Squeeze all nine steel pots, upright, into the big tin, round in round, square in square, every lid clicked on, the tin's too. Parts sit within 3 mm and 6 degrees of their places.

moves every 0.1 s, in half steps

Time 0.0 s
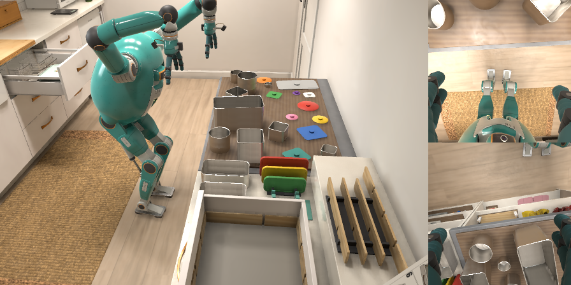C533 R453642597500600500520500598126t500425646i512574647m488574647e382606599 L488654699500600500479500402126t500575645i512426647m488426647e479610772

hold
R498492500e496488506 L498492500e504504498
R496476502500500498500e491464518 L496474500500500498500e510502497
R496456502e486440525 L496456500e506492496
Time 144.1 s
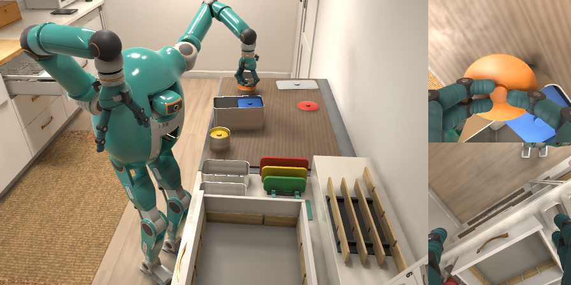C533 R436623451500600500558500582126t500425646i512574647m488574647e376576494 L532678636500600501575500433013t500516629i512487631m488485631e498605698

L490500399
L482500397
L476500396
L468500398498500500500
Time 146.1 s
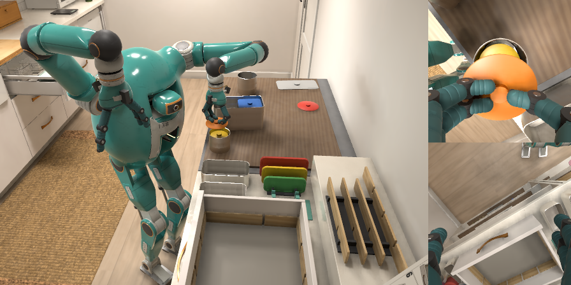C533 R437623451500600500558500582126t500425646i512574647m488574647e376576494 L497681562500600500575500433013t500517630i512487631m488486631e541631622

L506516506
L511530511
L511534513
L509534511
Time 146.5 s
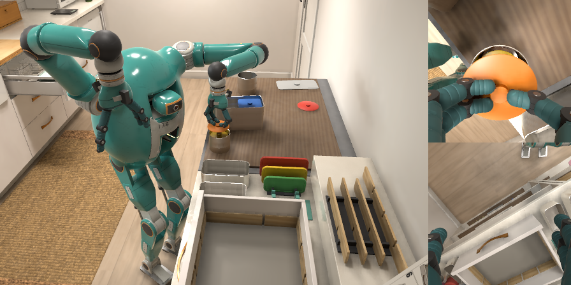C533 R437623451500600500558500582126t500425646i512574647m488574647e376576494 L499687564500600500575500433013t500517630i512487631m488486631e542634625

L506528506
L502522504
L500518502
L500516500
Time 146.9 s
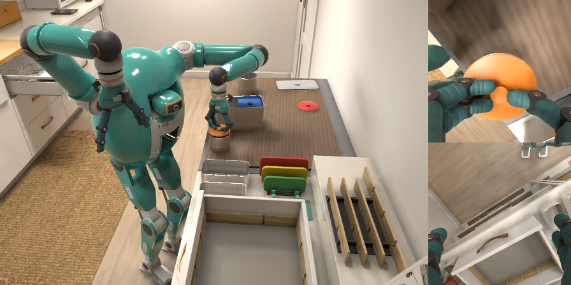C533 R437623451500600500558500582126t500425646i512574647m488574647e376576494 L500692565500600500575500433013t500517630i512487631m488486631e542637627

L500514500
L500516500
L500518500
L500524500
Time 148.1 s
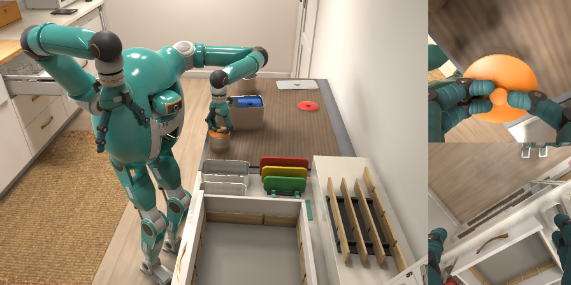C533 R437623451500600500558500582126t500425646i512574647m488574647e376576493 L500694565500600500575500433013t500516628i512487630m488485630e542639627

L502474504
L505452510
L513438521
L522430533
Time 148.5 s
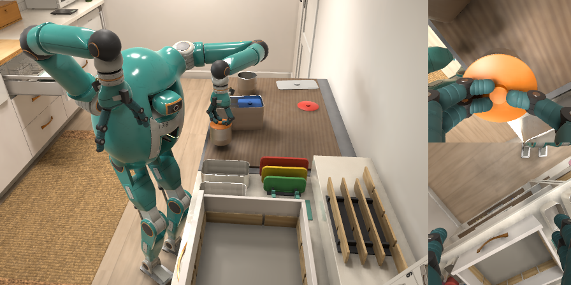C533 R436623451501600500558500582126t500425646i512574647m488574647e376576494 L502684569500600500575500433013t500516629i512487631m488485632e542633630

L527426544i500513491m500514491
L531424550
L533426552
L531432550
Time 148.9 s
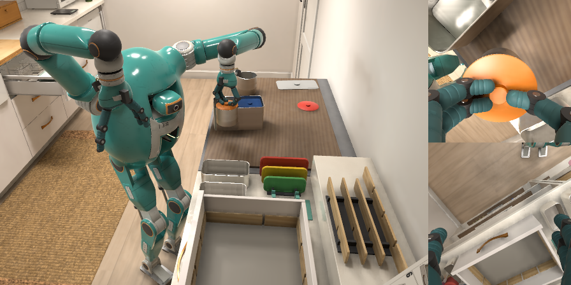C533 R436623451501600500558500582126t500425646i512574647m488574647e376576494 L508668580500600500574500433013t500516629i512487631m488485632e540623645

L527442544
L524458535
L518472529
L511486517
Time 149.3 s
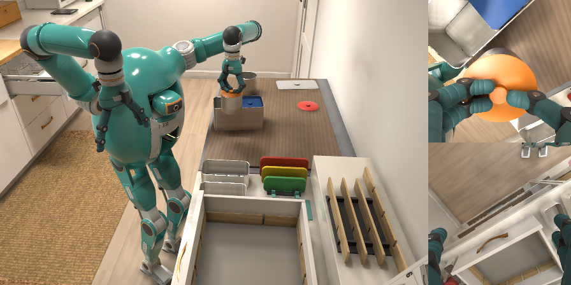C533 R437623451500600500558500582126t500425646i512574647m488574647e376576494 L513659587500600500574500433013t500516629i512487631m488485632e537618656

hold
hold
hold
hold
hold
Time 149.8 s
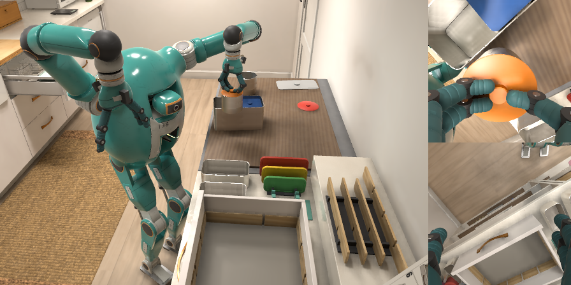C533 R437623451500600500558500582126t500425646i512574647m488574647e376576494 L513659587500600500574500433013t500516629i512487631m488485632e537618656

B498503500
B495508500
B492515500
B489521500
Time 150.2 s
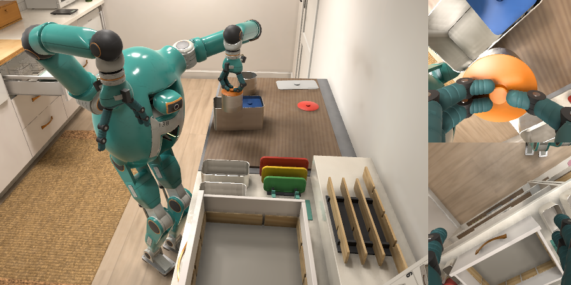C533 R437623454500600500558500582126t500425646i512574647m488574647e377576497 L513659590500600500574500433013t500516629i512487631m488485632e537618660

B486525499
B484529499
B482532499
B481533500
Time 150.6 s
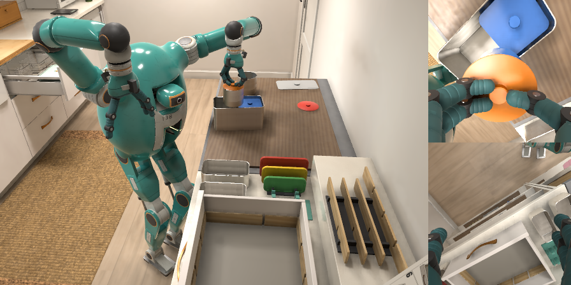C533 R438623468500600500558500582126t500425646i512574647m488574647e378576512 L515660605500600500574500433013t500516629i512487631m488485632e539618674

B480534500
B480535499
B481534499
B483531499
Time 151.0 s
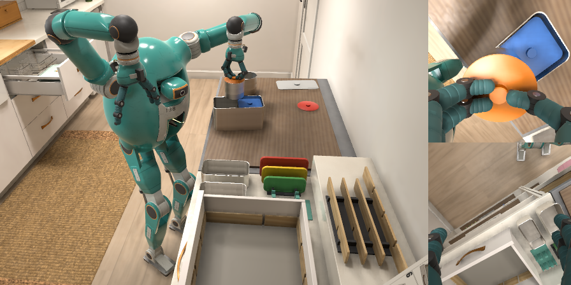C533 R440623486500600500558500581126t500425646i512574647m488574647e380576529 L517660623500600500574500433013t500516629i512487631m488485632e541618691

B485527500
B487523500
B490518500
B493513499
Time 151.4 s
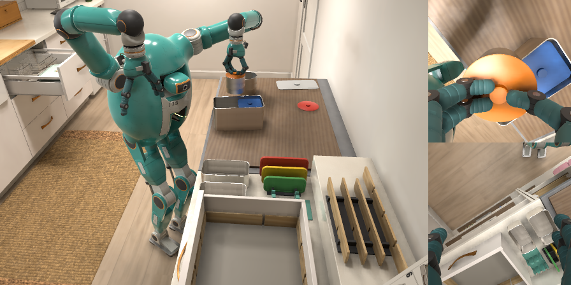C533 R441623498500600500558500581126t500425646i512574647m488574647e381576541 L519660635500600500574500433013t500516629i512487631m488485632e543618703

B496507499
hold
hold
hold
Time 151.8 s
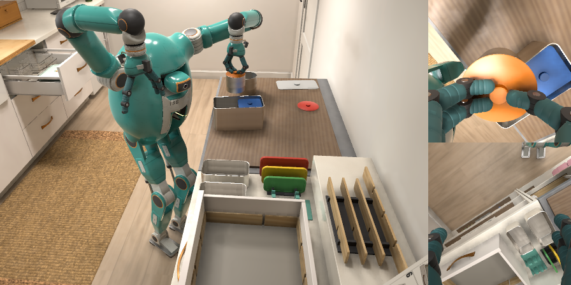C533 R441623500500600500558500581126t500425646i512574647m488574647e381576543 L519660636500600500574500433013t500516629i512487631m488485632e543618705

hold
hold
hold
hold
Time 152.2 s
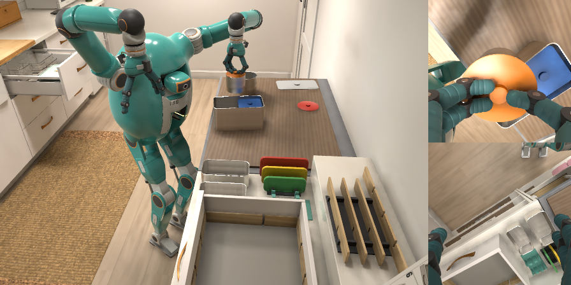C533 R441623500500600500558500581126t500425646i512574647m488574647e381576543 L519660636500600500574500433013t500516629i512487631m488485632e543618705

hold
L507500512
L518500529
L529502544
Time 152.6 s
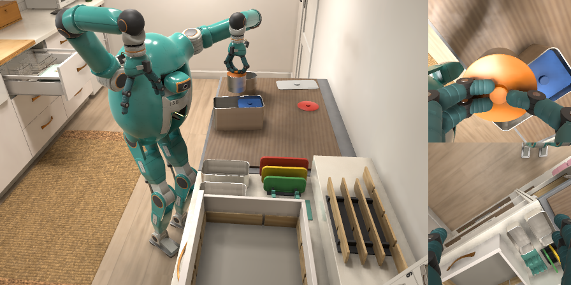C533 R441623500500600500558500581126t500425646i512574647m488574647e381576543 L521660639500600500574500433013t500516629i512487631m488485631e542618709

L539504554
L546504569
L549504583
L545506595
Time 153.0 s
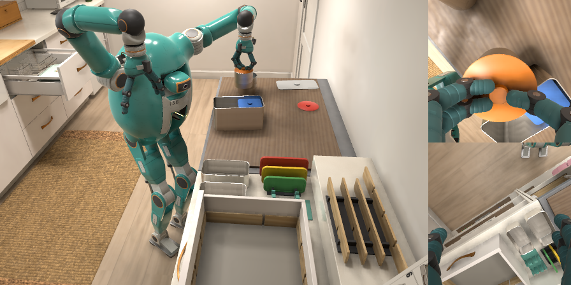C533 R441623500500600500558500581126t500425646i512574647m488574647e381576543 L531661654499600500574500433013t500516629i512487631m488485631e532616728

L536506598
L528504602502498498500
L520504603
L510504603e389460554
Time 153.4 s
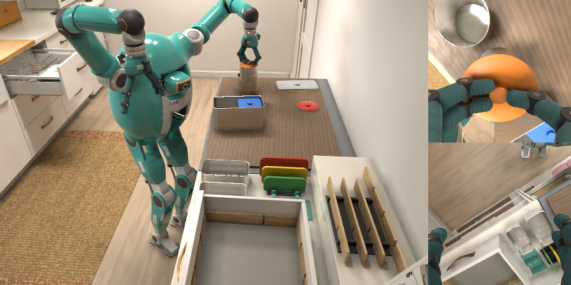C533 R441623500500600500558500581126t500425646i512574647m488574647e381576543 L537663676500600500575500434013t500516629i512487631m488485631e509607745

L502504600
L499504588
L496504576
L497502558
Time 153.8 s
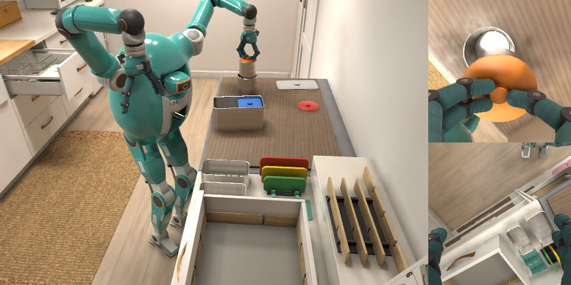C533 R441623500500600500558500581126t500425646i512574647m488574647e381576543 L537665696500600500575500434013t500516629i512487631m488485631e488601752

L500500542
L503500522
hold
L500498500
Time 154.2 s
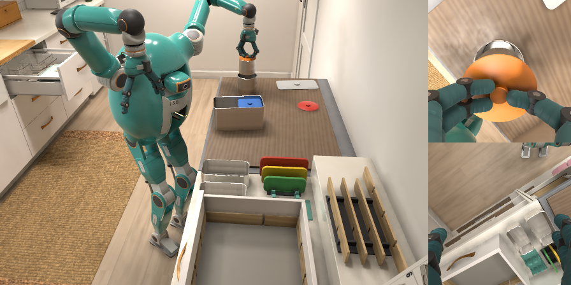C533 R441623500500600500558500581126t500425646i512574647m488574647e381576543 L537665702500600500575500433013t500516629i512487631m488485631e483600753

hold
hold
L502502502
L504506506
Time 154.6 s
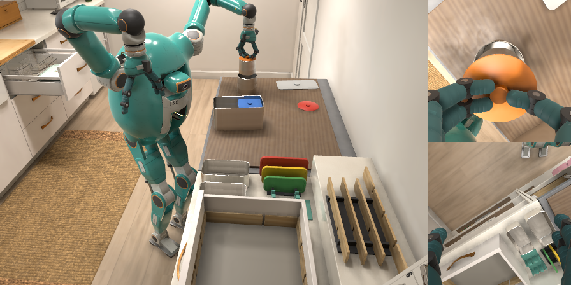C533 R441623500500600500558500581126t500425646i512574647m488574647e381576543 L537666702500600500575500434013t500516629i512487631m488485631e483600753

L504514504
L500522502
L498540500
L498556500
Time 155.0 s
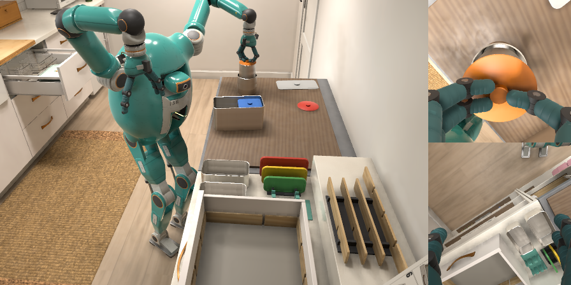C533 R441623500500600500558500581126t500425646i512574647m488574647e381576543 L538673702500600500575500434013t500516629i512487631m488485631e484600753

L500562500e516506501
L500562500
L498562500
L498560500
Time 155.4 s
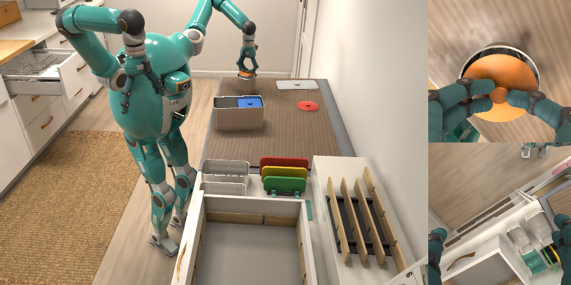C533 R441623500500600500558500581126t500425646i512574647m488574647e381576543 L538688703500600500575500434013t500516629i512487631m488485631e489601752

L500540500
L500520500
L498508500
L498504498
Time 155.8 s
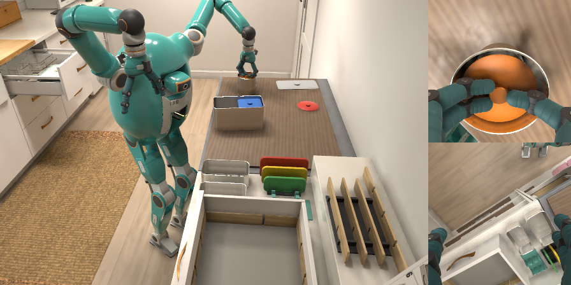C533 R441623500500600500558500581126t500425646i512574647m488574647e381576543 L538693703500600500575500434013t500516629i512487631m488485631e492601751

L500502498
hold
hold
L500496500
L502494500
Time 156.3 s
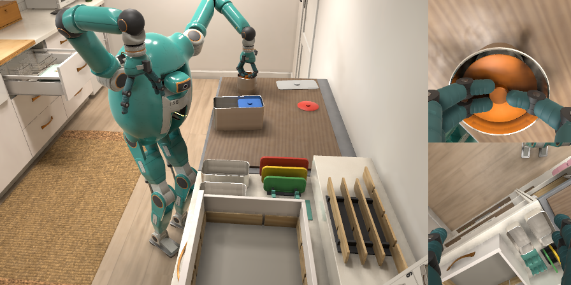C533 R441623500500600500558500581126t500425646i512574647m488574647e381576543 L538693702500600500575500434013t500516629i512487631m488485631e492601751

L502494500
hold
L500500500
L500504500t500489495i500510494m500511494
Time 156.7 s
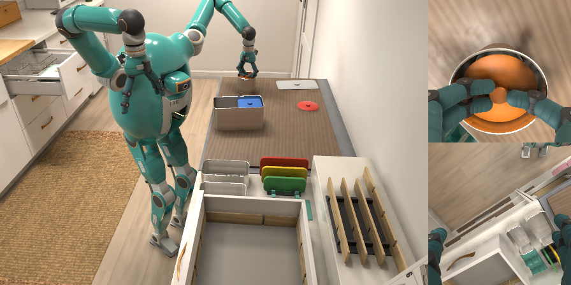C533 R441623500500600500558500581126t500425646i512574647m488574647e381576543 L538693702500600500575500434013t500516629i512487631m488485631e492601751

L500504500498500500500t500496498i500504498m500504498
Lt500501500i500499500m500499500
L500500500500500500500t500502500i500498500m500498500
Lt500503500i500497500m500497500
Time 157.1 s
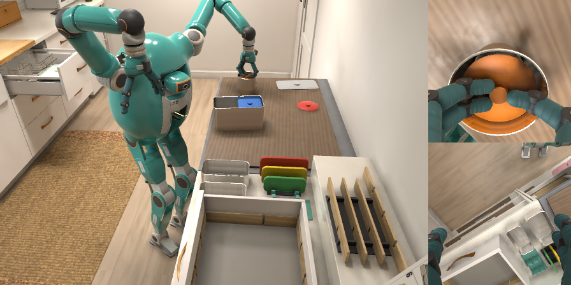C533 R441623500500600500558500581126t500425646i512574647m488574647e381576543 L538693702500600500575500434015t500517629i512486631m488484632e492601751

Lt500502500i500498500m500498500
Lt500504500i500496500m500496500
L500496500t500502500m500498499
L500488500t500503500i500496499m500497499
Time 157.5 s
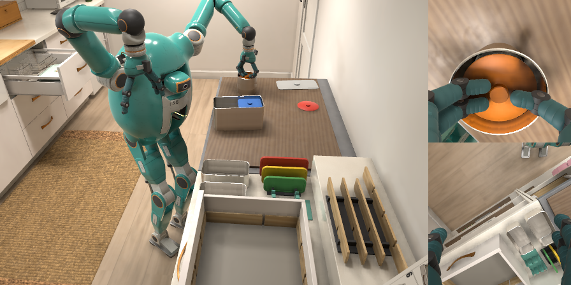C533 R441623500500600500558500581126t500425646i512574647m488574647e381576543 L538693702500600500575500434022t500520629i512482631m488481631e492601751

L502472500i500496499
L504462496t500502501
L515464491
L529474482
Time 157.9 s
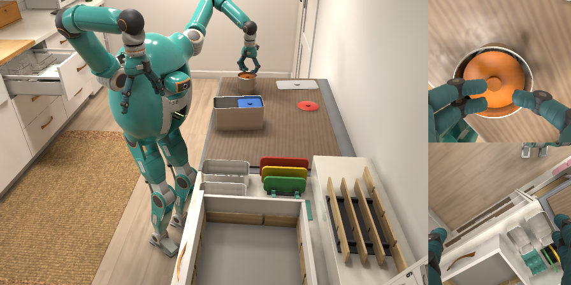C533 R441623500500600500558500581126t500425646i512574647m488574647e381576543 L540685701500600500575500434026t500522630i512479630m488479631e490601751

L550488469500498500500
L569500456
L579508447500498500500
L585512443500496500500
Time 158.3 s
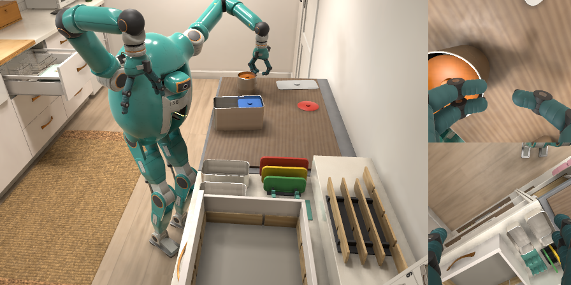C533 R441623500500600500558500581126t500425646i512574647m488574647e381576543 L556685691500600500576500435027t500523630i512479630m488479631e506607747

L587516443
L587520443502498498500
L587520443502496498500
L585520443e572544438
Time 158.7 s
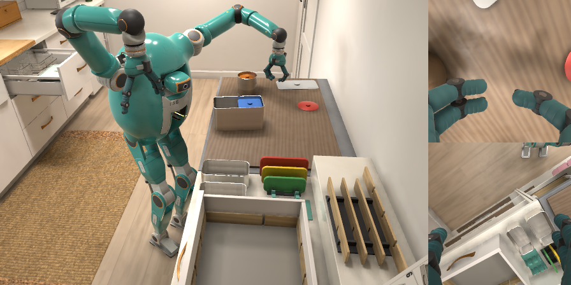C533 R441623500500600500558500581126t500425646i512574647m488574647e381576543 L575689678499600500578501437027t500523630i512479630m488479631e525619736

L585522443500498498500
L587520443500498498500
L585522443500496500500
L587522443500496498500
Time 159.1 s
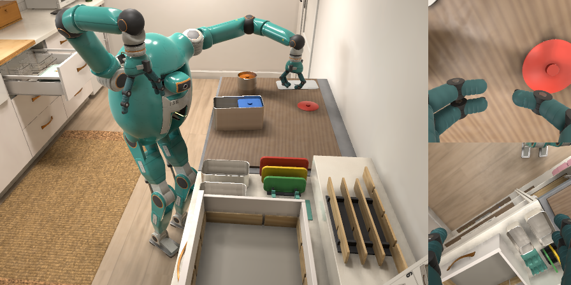C533 R441623500500600500558500581126t500425646i512574647m488574647e381576543 L594694665499600500579501439027t500523630i512479630m488479631e539628719

L585520445
L581520449500498498500
L569516458
L550512469500498498500
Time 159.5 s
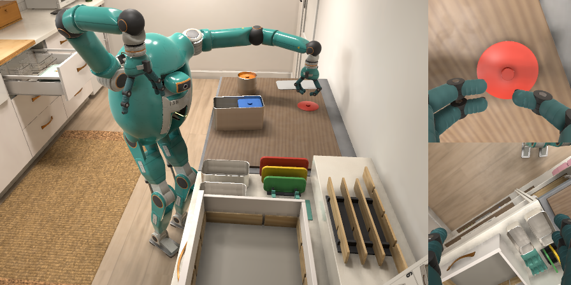C533 R441623500500600500558500581126t500425646i512574647m488574647e381576543 L610698655499600500580501440027t500523630i512479630m488479631e547636697

L527506486
hold
L502500502
hold
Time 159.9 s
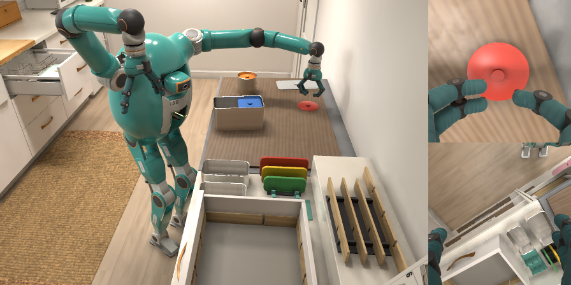C533 R441623500500600500558500581126t500425646i512574647m488574647e381576543 L612698653500600500580500440027t500523630i512479630m488479631e548637692

hold
L498520502
L496540504
L496552504
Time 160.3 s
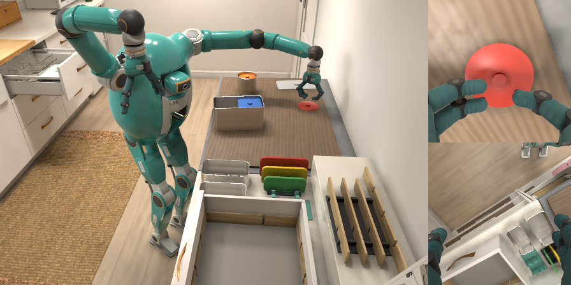C533 R441623500500600500558500581126t500425646i512574647m488574647e381576543 L611704654500600500580500440027t500523630i512479630m488479631e548639692

L498554502
L500544500
L500528500
L500512500
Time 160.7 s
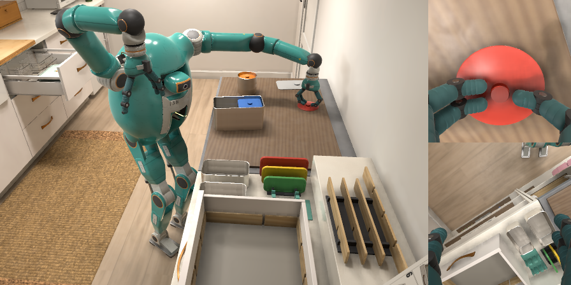C533 R441623500500600500558500581126t500425646i512574647m488574647e381576543 L611712654500600500580500440027t500523630i512479630m488479631e548644692

hold
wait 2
Lt500493500i500505500m500505500
hold
Lm500505500
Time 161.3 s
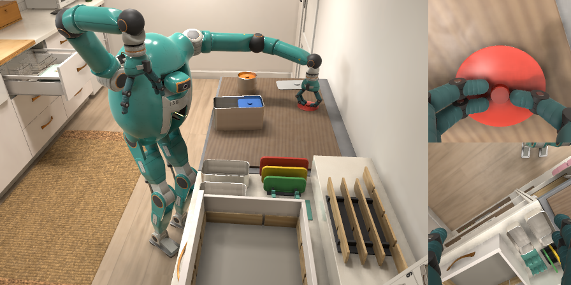C533 R441623500500600500558500581126t500425646i512574647m488574647e381576543 L611713654500600500580500440019t500518630i512481630m488482631e548644692

Lt500497500i500505501m500505500
Lt500498500i500505501m500505500
Lt500503499i500505500m500500499
Lt500499497i500502498m500502498
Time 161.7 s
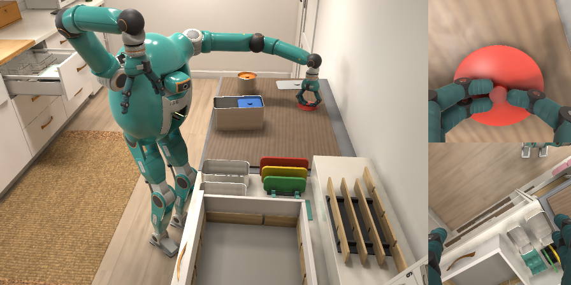C533 R441623500500600500558500581126t500425646i512574647m488574647e381576543 L611712654500600500580500440015t500517630i512485632m488485631e548644692

Lt500492494i500506496m500506496
Lt500489494i500506496m500508496
Lt500492496i500505497m500507497
Lt500491495i500507496m500508496
hold
Lt500489495i500508496m500510496
Li500509495
hold
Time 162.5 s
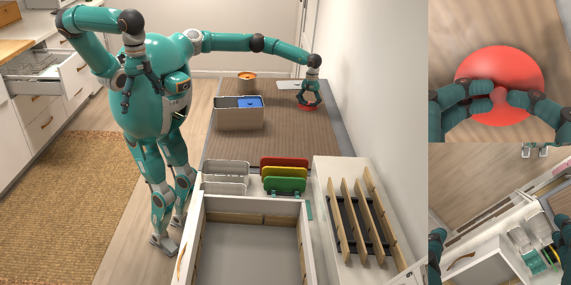C533 R441623500500600500558500581126t500425646i512574647m488574647e381576543 L611712654500600500580500440013t500516629i512485631m488486630e548644692

L498490502t500489494i500510494m500511494
L496472504
L485458509t500488494m500512494
L467456518
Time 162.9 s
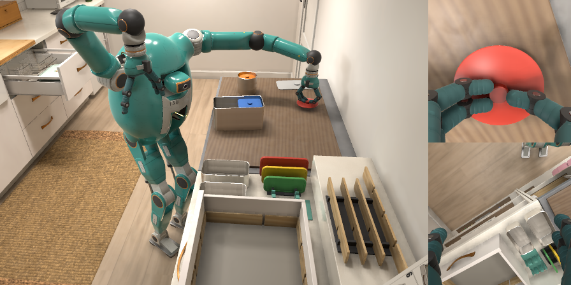C533 R441623500500600500558500581126t500425646i512574647m488574647e381576543 L610707655500600500580500440013t500516629i512485631m488486631e547641696

L448458531t500488493m500512493
L429460542t500487492i500512493m500513492
L419462549t500486492m500514492e462450596
L415460551
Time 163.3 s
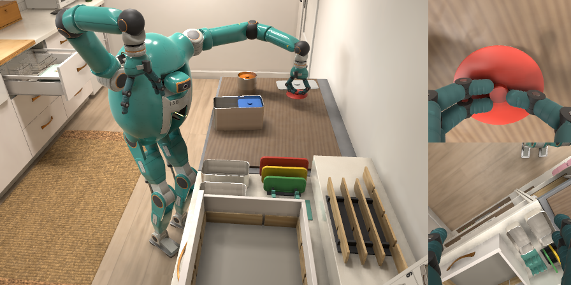C533 R441623500500600500558500581126t500425646i512574647m488574647e381576543 L593697665501600500580500440013t500516629i512485631m488486631e539629720

L413460551
L413462549
L415462551
L415460551
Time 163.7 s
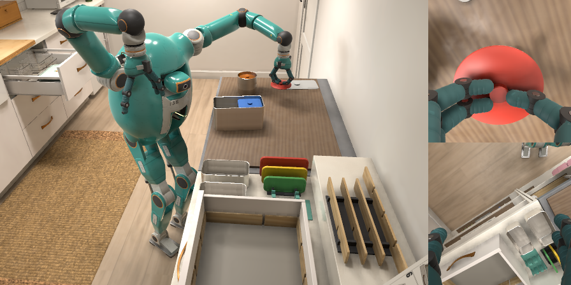C533 R441623500500600500558500581126t500425646i512574647m488574647e381576543 L577690675501600500580500440013t500516629i512485631m488486631e529621732

L415462551
L417460549
L415462551
L415464551
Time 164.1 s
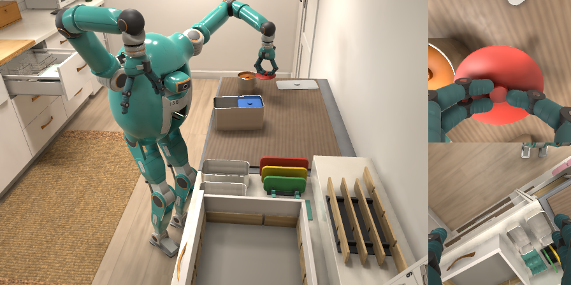C533 R441623500500600500558500581126t500425646i512574647m488574647e381576543 L558682686501600500580500440013t500516629i512485631m488486631e512610744

L415464551e405462541
L417466549
L427470544
L444478535
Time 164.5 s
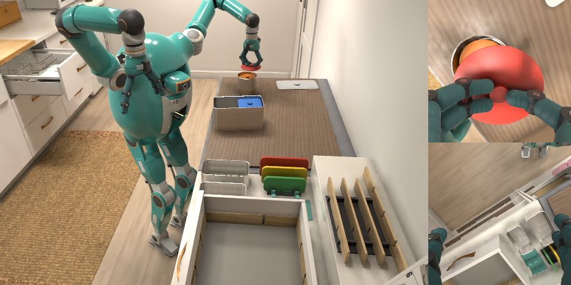C533 R441623500500600500558500581126t500425646i512574647m488574647e381575543 L540674697501600500580500440013t500516629i512485631m488486631e491602752

L465486520
L486494507
L500498502
hold
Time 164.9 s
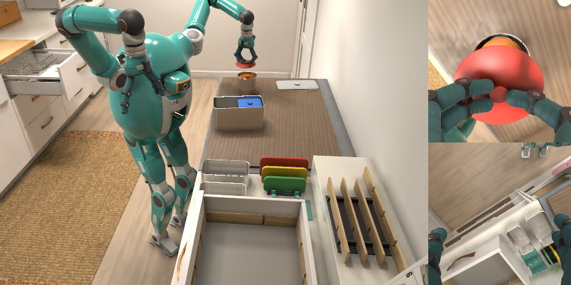C533 R441623500500600500558500581126t500425646i512574647m488574647e381575543 L535673700500600500580500440013t500516629i512485631m488486631e484601753

Lt500487493m500515491
L504508504
L508522508
L511540511
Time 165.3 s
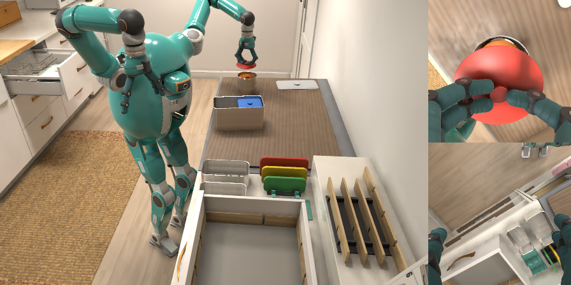C533 R441623500500600500558500581126t500425646i512574647m488574647e381575543 L536675701500600500580500440013t500516630i512486631m488486631e485601753

L511554511
L508554508
L504540504
L502526502e508508500
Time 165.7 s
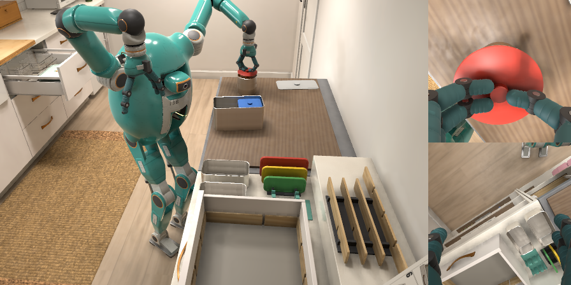C533 R441623500500600500558500581126t500425646i512574647m488574647e381575543 L538686702500600500580500440013t500516630i512486631m488486631e489601752

L500518500
L500514500
L500514500
L500518500
